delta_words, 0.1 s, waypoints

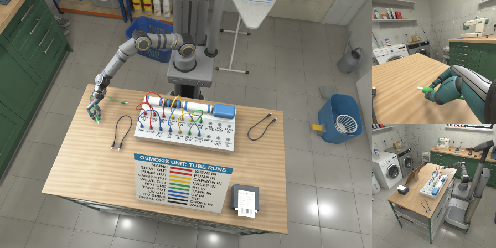R -482 1158 615, 32 62 -72, -92 0 -40, 2, tips 13 28 104, 13 48 106, 5 36 54. Base. Camera 1191, 2 89 45, 100 -2 0

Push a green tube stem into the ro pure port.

R right 6 up 69 away 3 tipnear 4 cw 1 tipright 1 close 2t501512496i502490496m500501499 B500499500
